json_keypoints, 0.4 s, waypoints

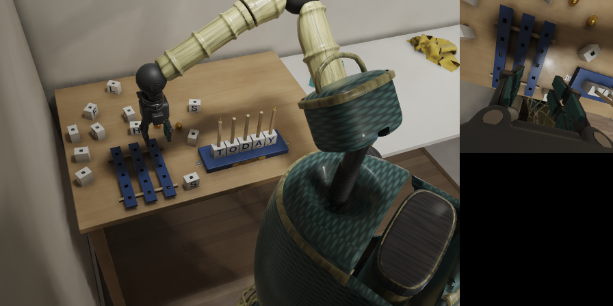R 654 -39 176, 0 0 -100, -53 -85 0, 56. Base. Camera -58 623 1178, 36 -56 -75, -80 -60 6
{"arm": {"points": [654.3, -38.6, 295.8, 674.1, -6.6, 175.7, 634.3, -71.0, 175.9]}, "base": [0.0, 0.0, 0.000]}

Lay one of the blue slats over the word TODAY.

{"arm": {"points": [653.1, -44.1, 149.8, 673.5, -11.6, 29.9, 633.8, -76.1, 29.6]}}
